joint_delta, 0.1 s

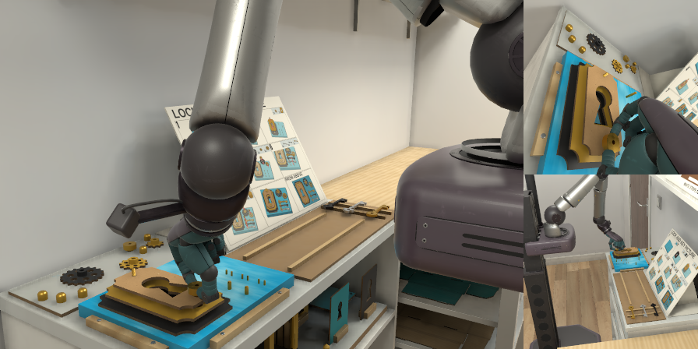R joints -10 52 29 123 80 -60 -36, 409 112 48, -7 -19 -98, 89 -45 3, 9, tips 17 29 107, 18 62 108, 6 45 63, -10 42 56, -22 42 51. Torso joints 791. Base. Camera 7 582 346, 53 -82 -22, -84 -55 0

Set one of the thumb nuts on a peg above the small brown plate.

R506552534341822377571491t500505497i501494496m500500500r500500500l501499501 B500500500
